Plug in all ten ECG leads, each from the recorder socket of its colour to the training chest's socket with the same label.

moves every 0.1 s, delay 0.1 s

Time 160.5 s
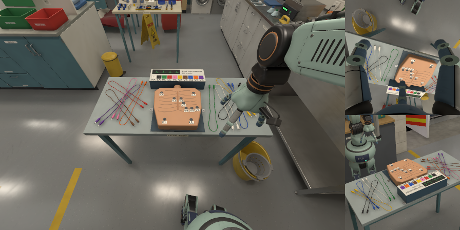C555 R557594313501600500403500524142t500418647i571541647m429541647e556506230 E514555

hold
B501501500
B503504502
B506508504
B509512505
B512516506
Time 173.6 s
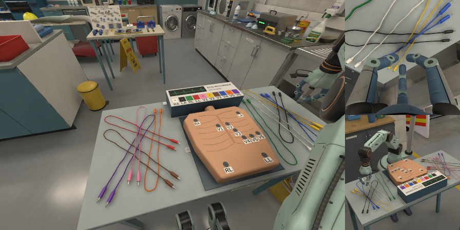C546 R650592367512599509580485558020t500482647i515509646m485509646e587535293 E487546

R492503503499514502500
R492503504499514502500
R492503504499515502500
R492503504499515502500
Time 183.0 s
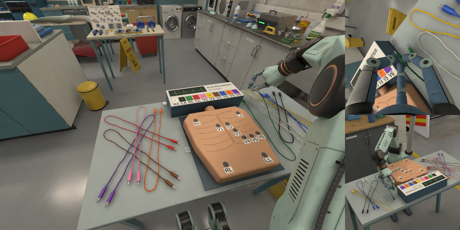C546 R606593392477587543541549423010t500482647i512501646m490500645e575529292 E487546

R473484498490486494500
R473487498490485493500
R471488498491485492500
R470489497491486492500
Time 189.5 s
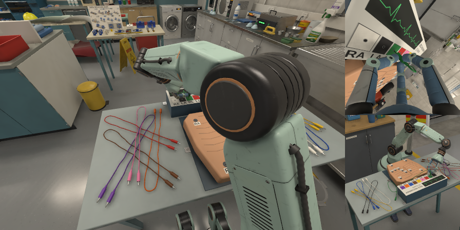C546 R522590378565568534560427532010t500482647i512501646m490500645e528528286 E487546

R503502500
R502503500
R500503500
R499504500
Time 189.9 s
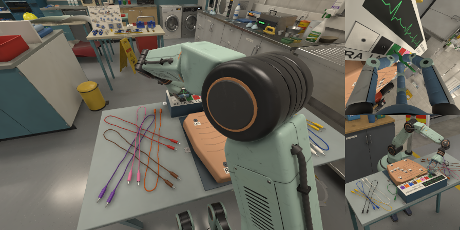C546 R523591378565568534560427532010t500482647i512502646m490500645e529527286 E487546

R499505500
R499506500
R499506500
R500505500
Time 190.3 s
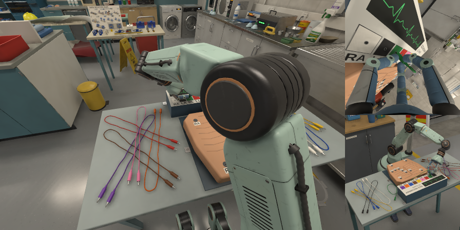C546 R522592378565568534560427532011t500482647i511503646m490502645e528528287 E487546

hold
hold
hold
Ri492498497m508499497
R501502500499500501500i499500500m501500500
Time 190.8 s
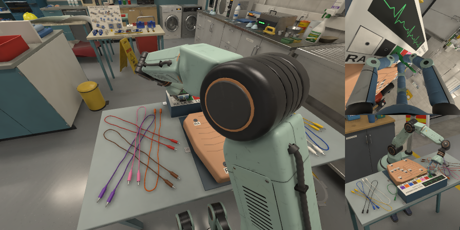C546 R522592378565568534560427532011t500482647i511503646m490502645e528528287 E487546

R501501501497500506500t500498500i502501500m498501500
R502499501494500510500t500495500i503502500m497502500
R503497501492500514500i507505499m493506500
R503496502492500516500t500499500i507506500m492508501
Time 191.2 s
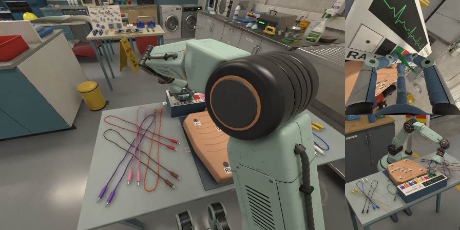C546 R522592378557576530567435536017t500479647i514505647m487503645e530527286 E487546

R503495502492500518500i504505500m495506501
R503495502491500518500
R503495502491500517500i499501500
R503496502491500517500
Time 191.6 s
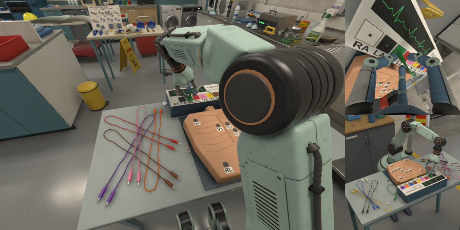C546 R523591378536591519581460543027t500479647i519510646m482510646e535526287 E487546

R503495502491500517500
R503495501492500516500
R503497501493500515500
R502498501493500513500
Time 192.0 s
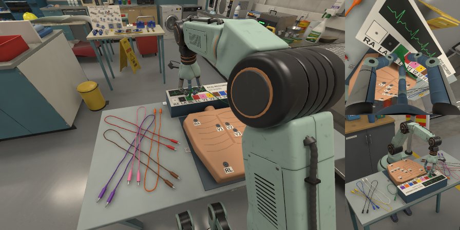C546 R523589378512599507587486547026t500479647i518510646m482510646e539527290 E487546

R502498502495500509500
R501499501497500505500
hold
R500500500500500501500
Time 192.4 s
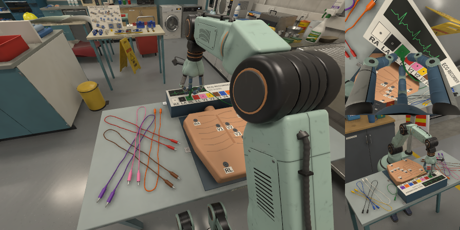C546 R524589378500600500588499547026t500479647i518510646m482510646e542529293 E487546

hold
hold
hold
R501501500499500500500t500506499i496498500m504498500
R502501500
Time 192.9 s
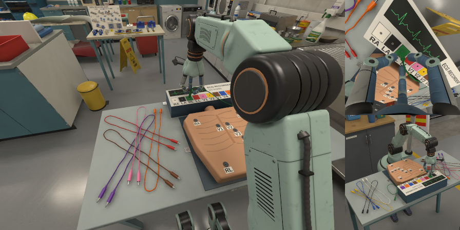C546 R524589378500600501588500547026t500479647i518510646m482510646e542529293 E487546

Rt500505500i496498500m504498500
Rt500504500i496498500m504498500
Rt500504500i496498500m504498500
Rt500505500i496497500m504498500
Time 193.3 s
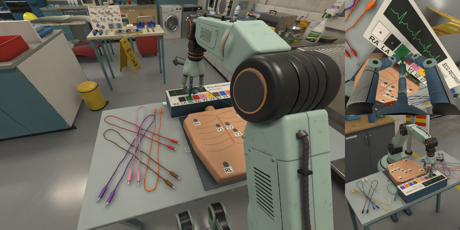C546 R524589378500600500588500547014t500486646i513508647m486507647e542529294 E487546

Rt500504500i496497500m505498500
R499501500t500504500i496497500m505498500
R499505500t500505500i495497500m505497500
R499508500t500501500i499500500m505497500
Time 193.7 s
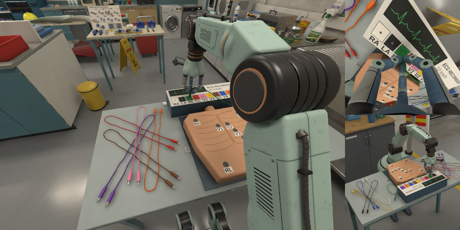C546 R524589378500600500588500547004t500491647i509505647m491505647e542529294 E487546

R499510500t500505497i492496495m508495495
R499514500t500509494i487492491m514492490
R500515501t500504498i493496496m507496495
R500515501t500504498
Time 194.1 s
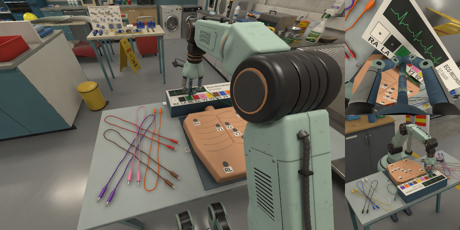C546 R524591379500600501588500547002t500492646i508504646m492504646e542529294 E487546

R501511500499500499500
hold
hold
R500507500
R500502500
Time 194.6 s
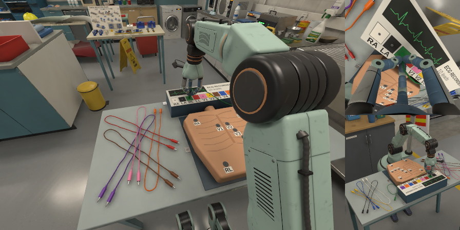C546 R524592379500600501588499547002t500491646i509504646m492504646e542529294 E487546

R501500500
R501498500
R501498500t500507497i491496496m508496496
Ri490495495m509495495
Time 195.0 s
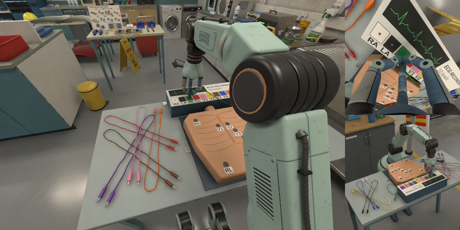C546 R524591378500600500588500547003t500490646i509504646m492504646e542529294 E487546

Rt500508496i489495494m510495494
Rt500509495i488494493m511494493
hold
Rt500505497i493497495m506497495
Rt500496499i502502498m497502498
Rt500491500i508506500m491505500
Rt500490501i508506501m490506502
Rt500493501
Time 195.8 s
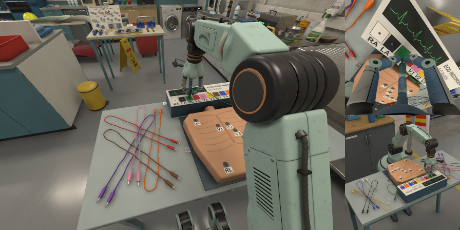C546 R524591378501600500588500547013t500485646i512507645m488507645e542529294 E487546

Rt500498500m497502501
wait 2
R499499500
hold
R500497500
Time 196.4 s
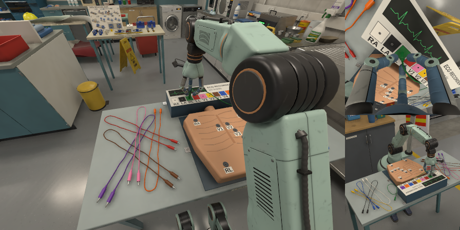C546 R524591378501600500588500547023t500481646i517510647m483510647e542529294 E487546

R500495500
R500495500
R500497500
hold
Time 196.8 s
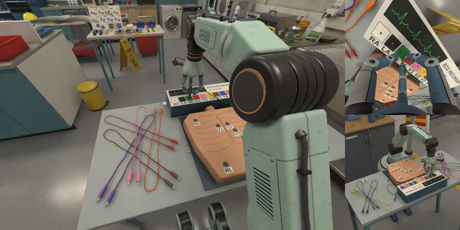C546 R524589378501600500588500547023t500481646i517510647m483510647e542529294 E487546

hold
hold
R500499500t500502500i497498499m503498499
Rt500507498i491495496m509495496
R500498500t500503499i496498498m504498498
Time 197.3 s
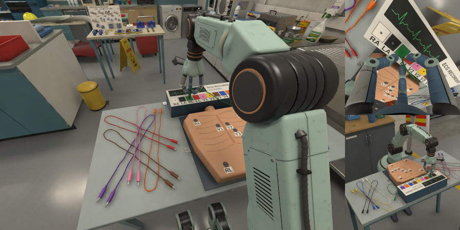C546 R524588378501600500588500547020t500482646i516509646m484509646e542530294 E487546

R500495500t500499501i502501501m498501501
R502490500499501501500
R505483501499504502500
R512478502498508504500t500499500
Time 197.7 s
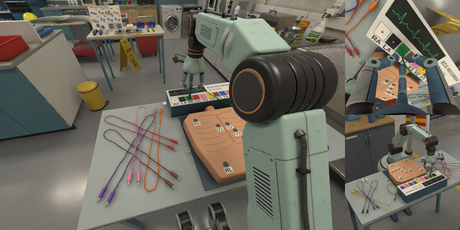C546 R524585378499600499589501546018t500483647i515509646m485508646e542530294 E487546

R522475502498512506500
R531478503497515507500
R536484503497516508500
R538491504498515508500
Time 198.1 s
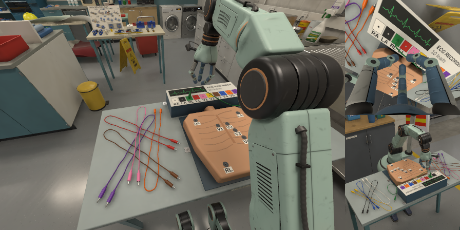C546 R534575379490599497595511528020t500482647i516509646m484509646e547531297 E487546

R539494503499515508500
R540497503499516508500
R540499503499516508500
R540501503500516508500
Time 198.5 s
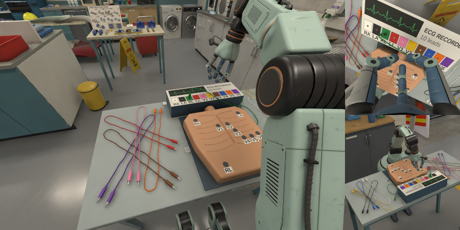C546 R551573381477597499597523505020t500482647i516509646m484509646e556531297 E487546

R540503502500515508500
R540505502501515508500
R539507503502516508500
R539508502502516508500
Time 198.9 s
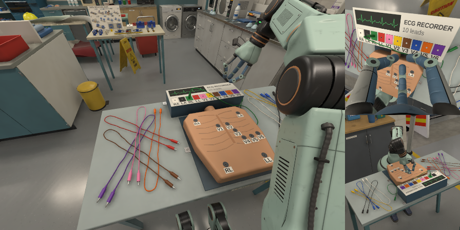C546 R568574382465593506592536483020t500482647i516509646m484509646e565531296 E487546

R539509502502516508500
R539512503503516508500
R538514502504516507500
R536515502504516507500
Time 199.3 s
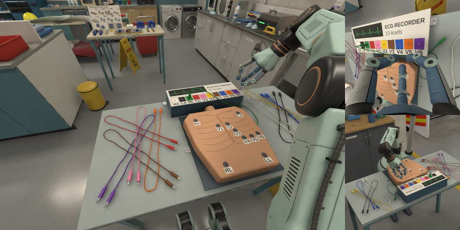C546 R585579384457588519580548464020t500482647i516509646m484509646e573531294 E487546

R535517502504516507500
R533521502504515506500
R531525501505516506500
R527528500506516506500
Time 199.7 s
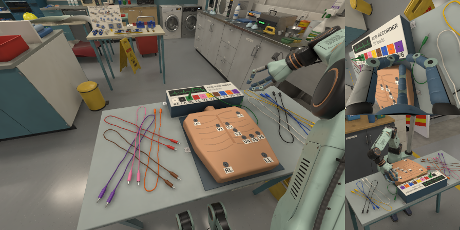C546 R600587385454582535564558450020t500482647i516509646m484509646e579531292 E487546

R523531500506516505500
R517533500506515504500
R510532500505514504500
R505527499504511503500
